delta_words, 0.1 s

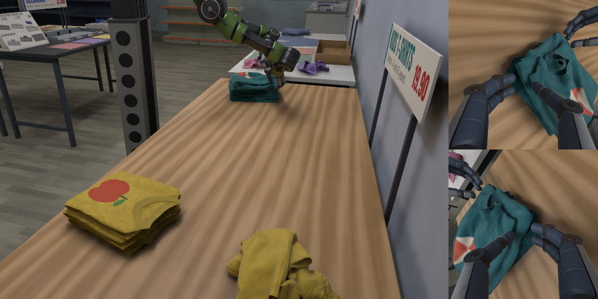R 229 409 1486, 11 78 62, 63 43 -65, 25, tips 0 -22 146, 12 21 146, -12 20 146. L 231 409 1688, 10 78 -62, -65 -43 -63, 26, tips 0 22 146, 12 -21 146, -12 -21 147. Base. Camera 504, 0 45 89, 100 0 0

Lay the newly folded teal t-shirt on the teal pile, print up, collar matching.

R right 9 near 13 tipnear 1 cw 1 open 1t500500500i500500499m500500500 L right 9 up 1 away 13 tipaway 1 ccw 1 open 1t500500500i500500500m500500500 B500500500
